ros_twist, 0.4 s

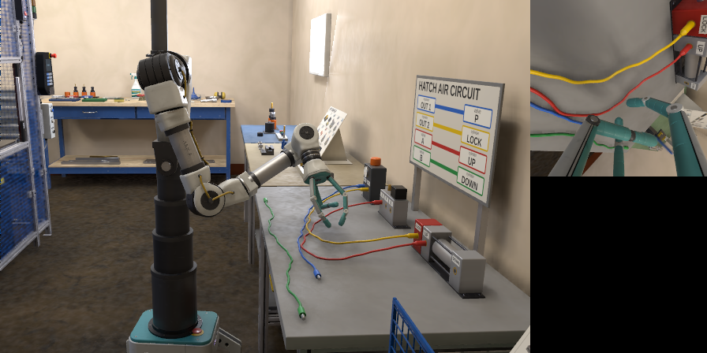R 533 -280 79, 28 -58 -76, 33 -69 65, 52, tips 0 53 154, 19 11 199, -19 11 199. Base. Camera 402 -1666 545, -5 97 -23, 100 5 1

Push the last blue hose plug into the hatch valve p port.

twist: {linear: {x: -0.083, y: -0.223, z: -0.035}, angular: {x: -0.04, y: 0.00, z: -0.48}}
gripper: {position: 0.052}
thumb: {thumb_x: 0.000, thumb_y: 0.000, thumb_z: 0.000}
index: {index_x: 0.000, index_y: 0.000, index_z: 0.000}
middle: {middle_x: 0.000, middle_y: 0.000, middle_z: 0.000}
cmd_vel: {linear: {x: 0.000, y: 0.000}, angular: {z: 0.000}}
